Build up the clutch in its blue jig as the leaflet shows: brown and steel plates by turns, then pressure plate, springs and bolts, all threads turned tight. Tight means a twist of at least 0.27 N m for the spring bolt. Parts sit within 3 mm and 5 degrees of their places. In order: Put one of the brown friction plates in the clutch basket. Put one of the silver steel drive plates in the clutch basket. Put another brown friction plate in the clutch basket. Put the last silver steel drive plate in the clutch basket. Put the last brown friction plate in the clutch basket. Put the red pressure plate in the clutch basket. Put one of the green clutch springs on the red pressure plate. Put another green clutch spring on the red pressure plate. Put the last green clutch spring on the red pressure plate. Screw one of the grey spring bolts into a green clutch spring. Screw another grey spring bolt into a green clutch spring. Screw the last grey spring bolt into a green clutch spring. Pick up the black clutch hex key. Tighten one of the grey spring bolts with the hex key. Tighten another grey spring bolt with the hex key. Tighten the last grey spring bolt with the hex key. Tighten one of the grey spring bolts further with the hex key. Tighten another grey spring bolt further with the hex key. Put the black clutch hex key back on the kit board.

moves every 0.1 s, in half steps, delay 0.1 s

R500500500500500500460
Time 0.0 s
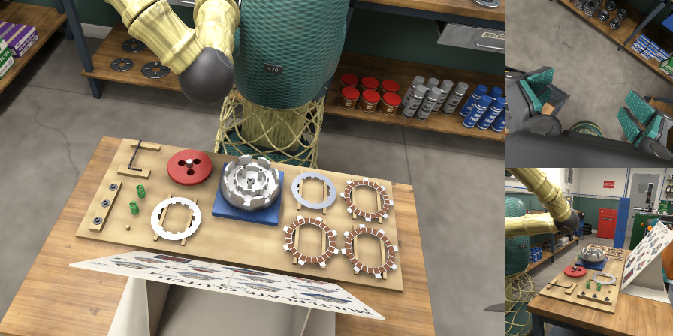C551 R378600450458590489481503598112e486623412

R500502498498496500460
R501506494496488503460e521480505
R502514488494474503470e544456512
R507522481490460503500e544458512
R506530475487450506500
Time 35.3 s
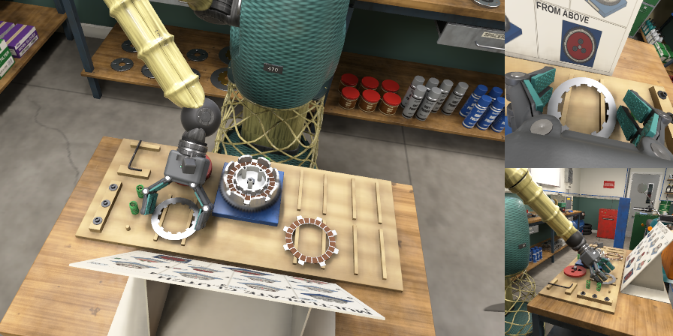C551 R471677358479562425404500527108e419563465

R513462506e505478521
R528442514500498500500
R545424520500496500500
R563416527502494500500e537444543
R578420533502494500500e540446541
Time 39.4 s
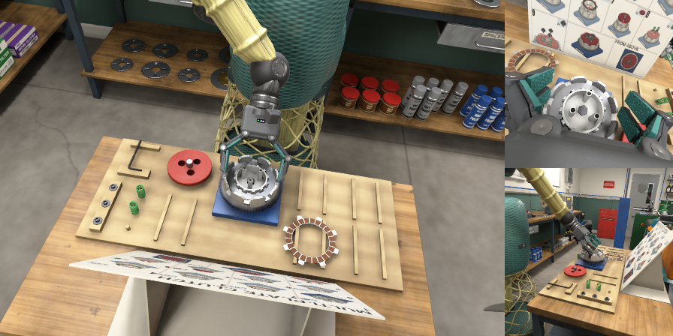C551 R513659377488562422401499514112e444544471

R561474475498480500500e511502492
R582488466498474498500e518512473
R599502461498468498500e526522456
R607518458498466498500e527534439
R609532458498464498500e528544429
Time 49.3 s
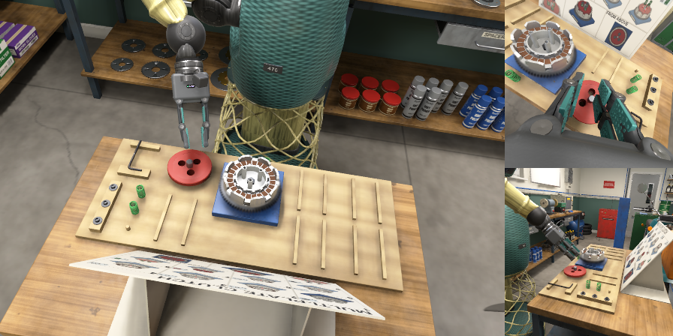C551 R478659402514570430402501482028e403550511

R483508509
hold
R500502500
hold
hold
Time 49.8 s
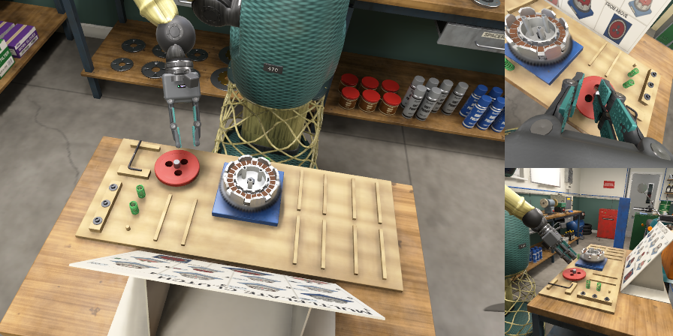C551 R475661404514571431402500480028e400551515

hold
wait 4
R495504495500498500500
R488510490498496500500
R479518483496494499500
R472524476496494499500
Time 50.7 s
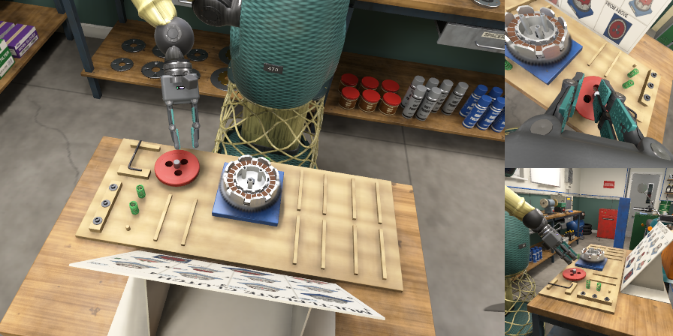C551 R474662402515571431402500479028e399552514

R476524473496496499500
R486524476498496498500
R495520479
R499516482
R504512489
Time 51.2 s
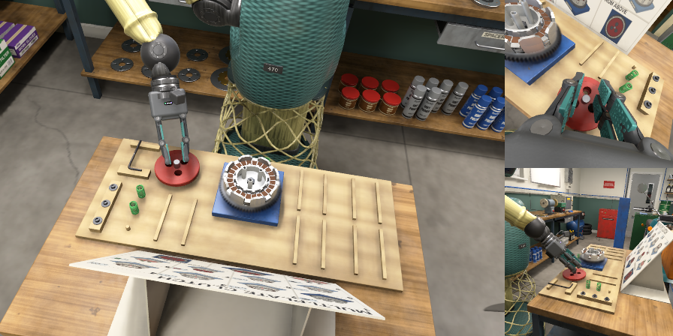C551 R469668396518569430403500475028e392561510

R505506493498500500500
hold
hold
hold
hold
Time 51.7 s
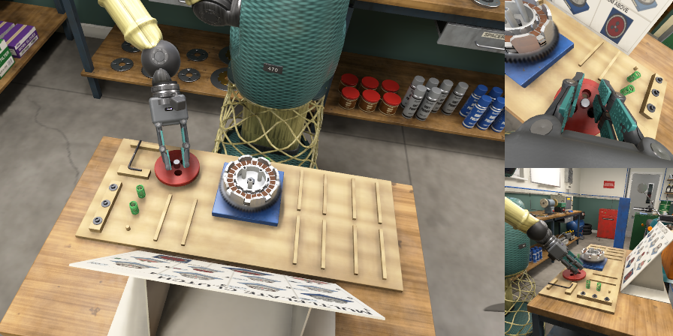C551 R469670394518569430403500475028e390563507

hold
R500500500500500500479
hold
hold
hold
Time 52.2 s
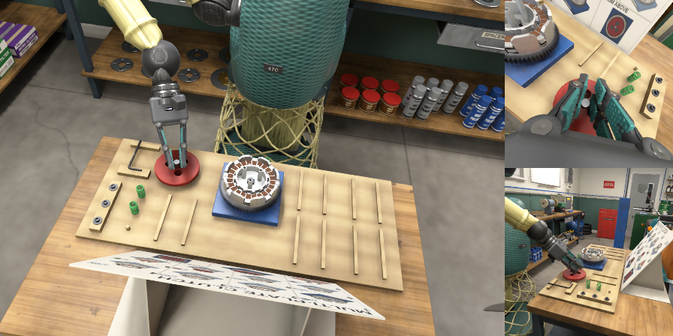C551 R469670394518569430403500475015e390563507

hold
R500494500
R502486500
R512472498500502500500
R524456497500506502500
R544438494502512502500
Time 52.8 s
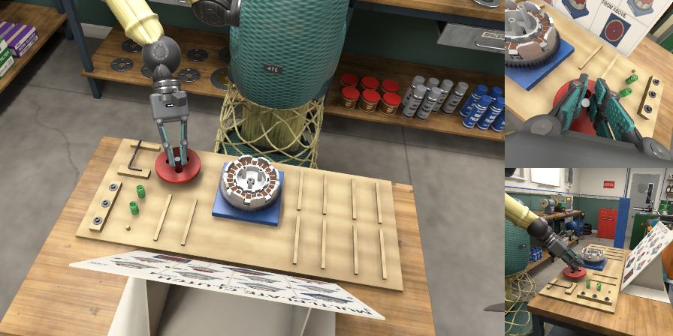C551 R471666394518569429403500476014e392560508

R564426493502516500500e589424497
R579422490502520500500e602424491
R589424487502522502500e594440478
R601440487502524502500e589458459
R607460486500526500500e582474437
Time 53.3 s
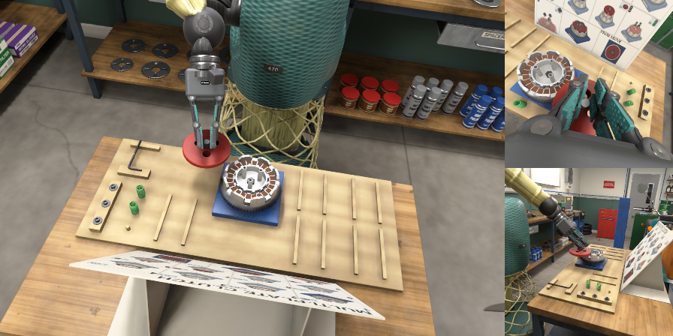C551 R490647392505570429400500493014e416542506

R603482487500526500500e578486426
R591494489502522500500e583486435
R564502493502516500500e573486457
R540502496500510500500
R516502500
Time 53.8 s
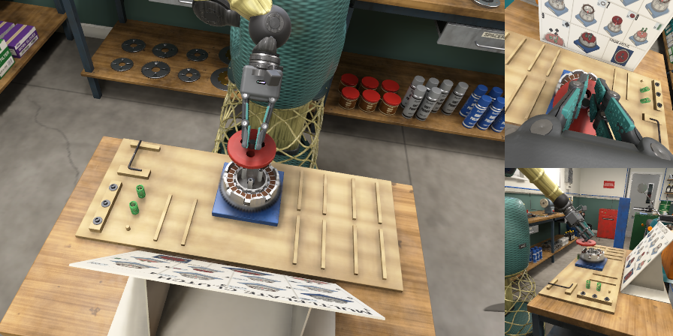C551 R513644389490571431401499514014e438536491

R504502499
hold
hold
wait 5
R499500494
R498500484498500500500
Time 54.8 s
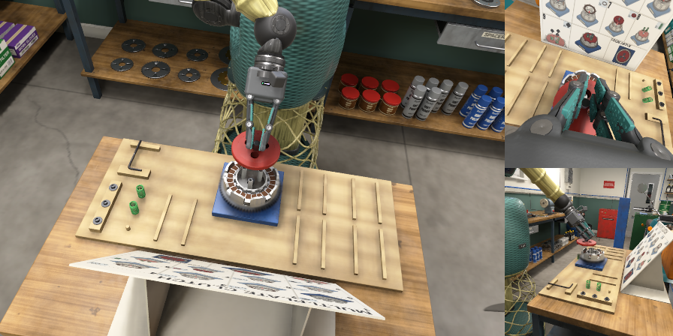C551 R514644389490571431401499514014e441536489

R496504472496498501500
R495506464
R495508464496498499500e496514474
R498510470e495514477
R498514484498498500500e499510482
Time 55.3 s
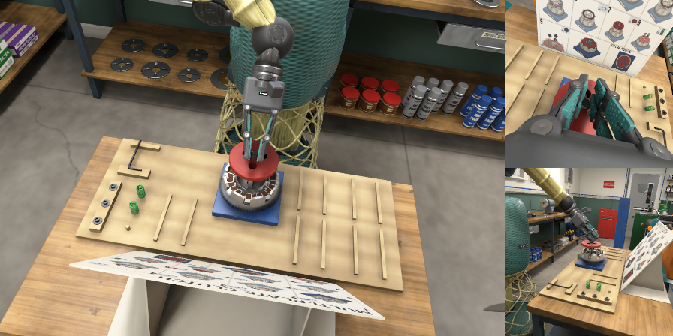C551 R513645381490570429401500513014e442538485

R499512494e502506488
R500508500e501504492
R500506500
R500504500
hold
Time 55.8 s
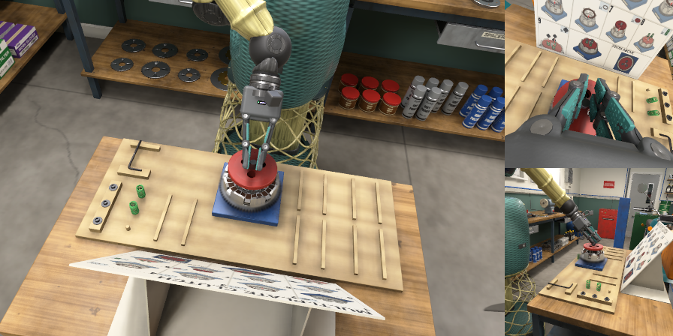C551 R512649379491569428401500513014e442539481

hold
hold
R500504500
R500510502
R502518502
R502524502
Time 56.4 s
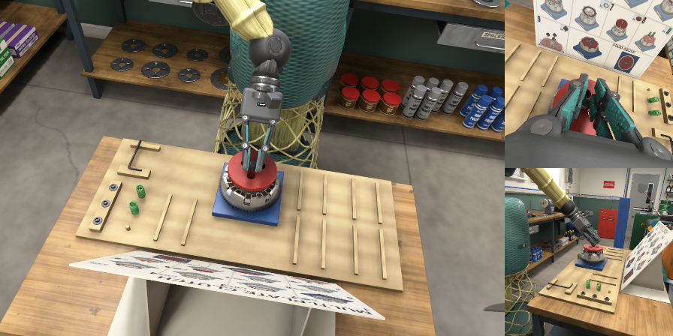C551 R512650379491569428401500512014e442540481

R502524500
R500520500
R500514500
R500508502
hold
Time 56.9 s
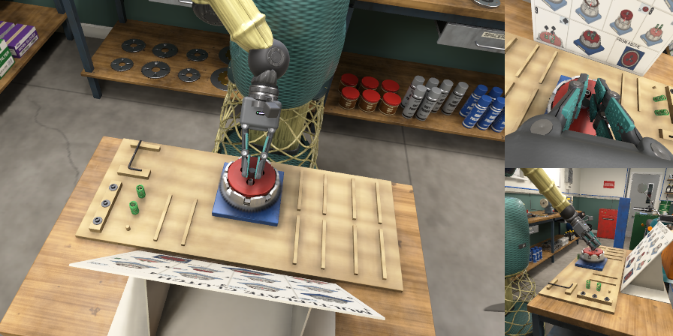C551 R512656379491569428401500512014e443541477

hold
hold
R502500500500500500510
R502500500500500500509
R500500500
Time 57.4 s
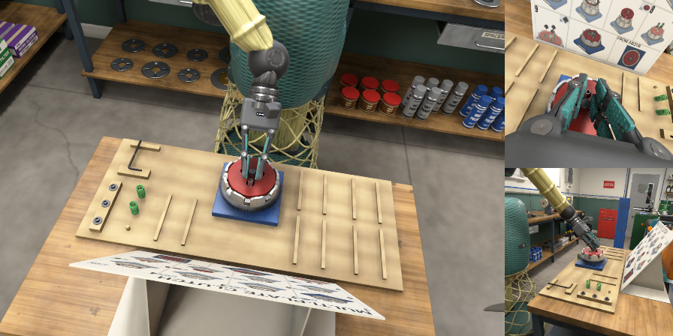C551 R513656379491569428401500513023e443541476

hold
R500498500
R500494500
R498484500e492498511
R492470501e485494522
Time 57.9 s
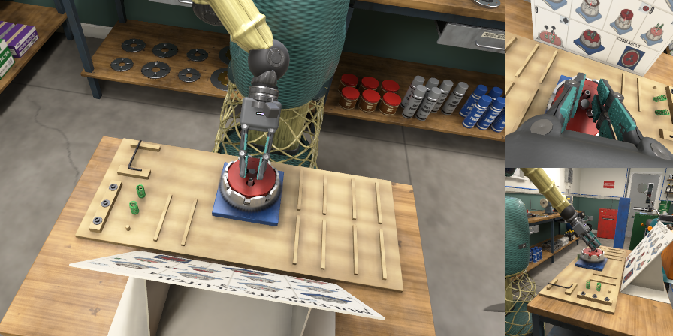C551 R512655379491569428401500513024e443541477

R472464504e473492534
R449464510498500500500e452494547
R419474512496498501500e428504557
R393486516e408516562
R381498517498498500500e398526565
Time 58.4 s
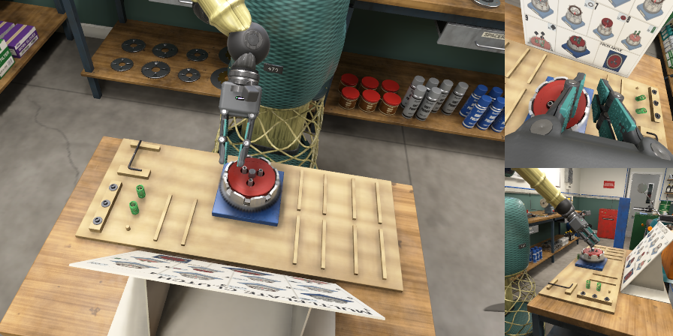C551 R499647381491568427401500512024e432540487

R379510518496498501500e398534563
R381522517496498501500e402544559
R383534517496498501500e402552551
R393546516e409558542
R407550514498500500500
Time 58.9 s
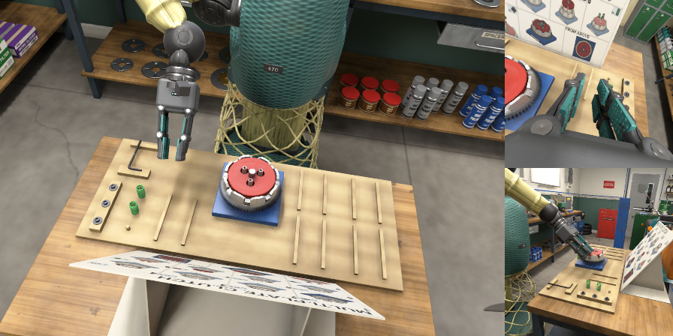C551 R467653385493565425400500509024e405551504

R431544510498500502500
R457530508498500502500
R478516503
R492506501
hold
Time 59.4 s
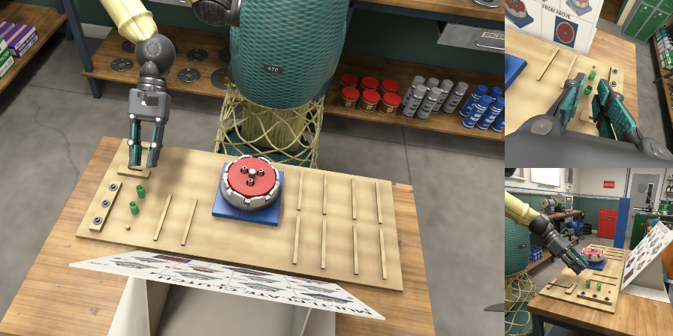C551 R453661387493564424400500509024e391562509

hold
hold
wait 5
R499506490500500500503
R495514481
R491526469
